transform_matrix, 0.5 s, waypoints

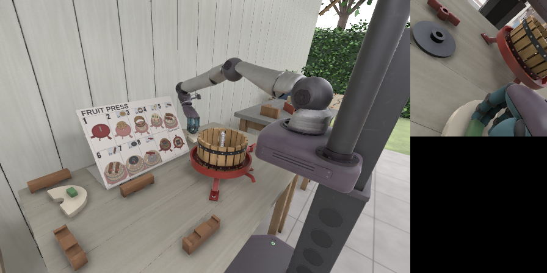R 615 -47 835, 2 10 -100, -98 18 0, 30, tips 15 25 124, 21 69 126, 4 70 126, -12 60 121, -27 62 109. Base. Camera -70 662 1233, 58 -70 -41, -75 -66 6
matrix: -0.178 -0.984 0.016 0.615 -0.979 0.179 0.098 -0.047 -0.100 0.002 -0.995 0.835; gripper: 0.030; thumb: 0.015 0.025 0.124; index: 0.021 0.069 0.126; middle: 0.004 0.070 0.126; ring: -0.012 0.060 0.121; little: -0.027 0.062 0.109
base: 0.000 0.000 0.000

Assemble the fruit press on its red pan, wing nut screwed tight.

matrix: -0.127 -0.992 0.012 0.578 -0.987 0.127 0.098 -0.034 -0.098 0.000 -0.995 0.966; gripper: 0.015; thumb: 0.017 0.050 0.117; index: 0.020 0.050 0.121; middle: 0.004 0.060 0.122
